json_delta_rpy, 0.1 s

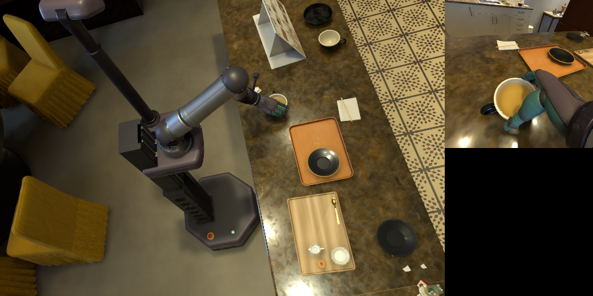R 513 223 59, 31 34 -89, 75 -66 1, 96, tips 15 -15 122, 21 109 123, 4 106 125, -12 107 121, -28 104 103. Base. Camera 441 -691 1532, -14 44 -89, 97 -13 -21

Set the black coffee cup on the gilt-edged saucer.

{"arm": {"position": {"x": -0.4, "y": 0.4, "z": -0.4}, "grip": 0.96, "thumb": {"thumb_x": -0.1, "thumb_y": -2.4, "thumb_z": -1.4}, "index": {"index_x": 0.2, "index_y": 4.5, "index_z": -1.3}, "ring": {"ring_x": 0.0, "ring_y": -1.9, "ring_z": -0.4}, "little": {"little_x": 0.2, "little_y": -1.1, "little_z": 0.6}}}
